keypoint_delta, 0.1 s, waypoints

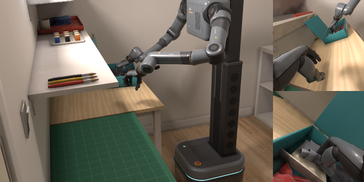R -172 755 2147, -21 98 -2, -97 -21 -15, 0, tips 16 38 124, 24 53 125, 6 54 127, -13 48 121. L -58 663 1706, -18 97 18, 69 26 -68, 40, tips 17 -18 124, 26 -75 125, 6 -75 124, -15 -76 121. Base. Camera 1581, -2 38 93, 100 6 0

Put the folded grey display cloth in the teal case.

R499499500506502500497500499t501503498i500501499m500502497r499509500 L499501500504500498498498504t500501500i500500500m500500500r500500500 B500500499
